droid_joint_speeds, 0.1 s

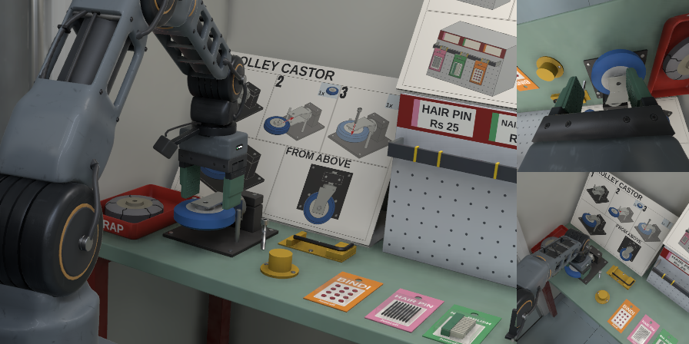R joints -15 35 89 0 56 14, 555 130 918, 2 0 -100, -2 100 0, 68. Torso joints 460. Camera -504 -614 1342, 81 51 -28, 54 -84 6

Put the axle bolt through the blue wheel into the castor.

[0.27, 0.28, -0.48, 0.03, 0.21, -0.30, 0.65, 0.000]
